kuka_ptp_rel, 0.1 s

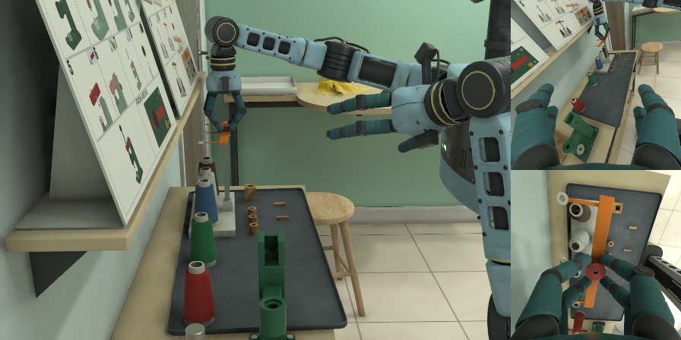R joints 100 44 -81 63 89 -107 -167, 568 -333 247, 0 0 -100, -99 -12 0, 11, tips 18 -13 131, 19 14 131, -19 14 131, -19 -14 131. L joints 23 44 40 138 -68 100 -109, 333 229 383, 48 -77 -42, -87 -39 -29, 112, tips 19 66 131, 19 -66 131, -19 -66 131, -19 66 131. Torso joints 631. Base. Camera 519 1091 621, -1 -94 -33, -100 2 -2

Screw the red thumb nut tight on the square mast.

R: GRIP(0.0)
R: SET_index({index_x 0.0, index_y -1.1, index_z 0.0})
R: SET_middle({middle_x 0.0, middle_y -1.3, middle_z 0.0})
R: SET_ring({ring_x 0.0, ring_y 1.3, ring_z 0.0})
